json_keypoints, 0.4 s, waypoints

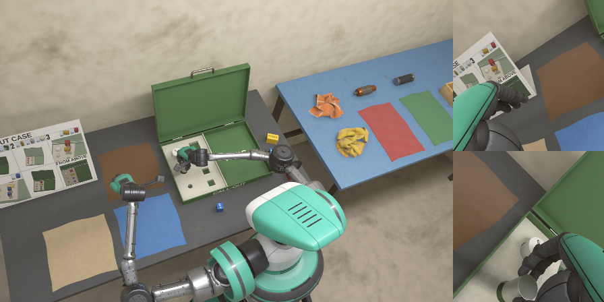R 598 64 76, -1 0 -100, 100 0 -1, 24, tips 15 25 125, 24 63 125, 6 64 126, -10 43 56, -22 42 51. L 481 363 284, 0 -1 -100, -100 0 0, 96, tips 15 12 123, 21 -106 124, 4 -106 125, -13 -107 122, -28 -104 102. Base. Camera -191 549 1637, 41 -37 -83, -53 -84 12
{"right": {"points": [598.5, 63.8, 195.7, 575.6, 64.3, 75.9, 619.4, 64.5, 75.6], "thumb": [14.8, 24.7, 124.6], "index": [23.7, 63.2, 125.3], "middle": [5.8, 63.9, 125.8], "ring": [-9.9, 42.7, 55.8], "little": [-21.8, 41.7, 51.1]}, "left": {"points": [481.4, 364.2, 403.9, 423.4, 363.0, 283.9, 539.4, 363.0, 284.0], "thumb": [15.1, 12.0, 123.1], "index": [21.1, -105.7, 124.2], "middle": [4.0, -106.2, 125.3], "ring": [-12.5, -106.9, 121.5], "little": [-28.1, -104.4, 102.2]}, "base": [0.0, 0.0, 0.000]}

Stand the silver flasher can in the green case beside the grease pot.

{"right": {"points": [598.9, 65.8, 189.2, 583.4, 66.5, 69.3, 612.7, 66.6, 69.1], "thumb": [15.2, 38.6, 121.6], "index": [22.8, 57.8, 123.7], "middle": [5.7, 57.0, 123.0], "ring": [-10.6, 42.3, 56.2], "little": [-21.4, 41.7, 51.2]}, "left": {"points": [481.2, 364.2, 404.1, 423.2, 363.0, 284.0, 539.2, 363.0, 284.1]}, "base": [-0.1, 0.2, 0.000]}
